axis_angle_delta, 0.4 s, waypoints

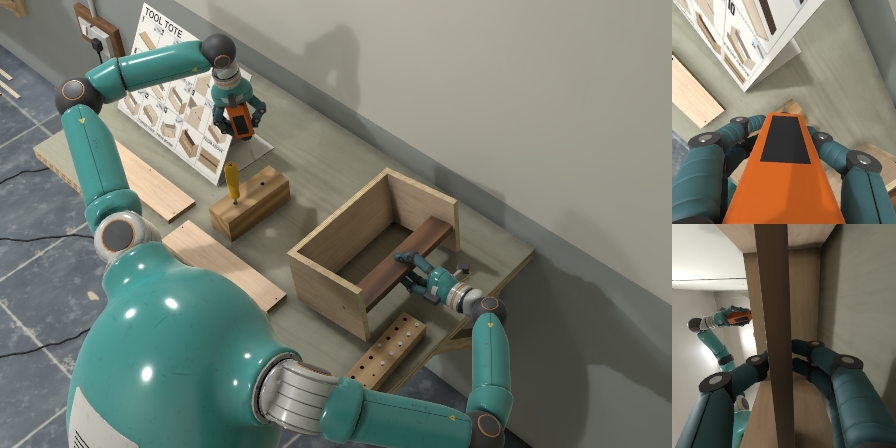R 512 -77 97, -1 99 -12, 0 -12 -99, 11, tips 0 -15 144, 12 13 146, -12 13 146. L 500 387 224, 15 1 -99, 77 -63 11, 35, tips 0 26 145, 12 -26 146, -12 -26 146. Base. Camera -421 -826 1605, 46 46 -76, 68 -73 -3

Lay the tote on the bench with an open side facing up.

right position: 0.0 1.4 -1.5; rotation: 1.00 -0.02 0.02 7.8; gripper: 0.0; thumb: 0.0 3.2 -2.0; index: 0.0 -2.6 -1.3; middle: 0.0 -2.8 -1.5
left position: 0.0 0.0 0.1; gripper: 2.0; thumb: 0.0 -3.7 -1.8; index: 0.0 2.8 -1.0; middle: 0.0 3.1 -1.3
base: 0.0 0.0 0.0
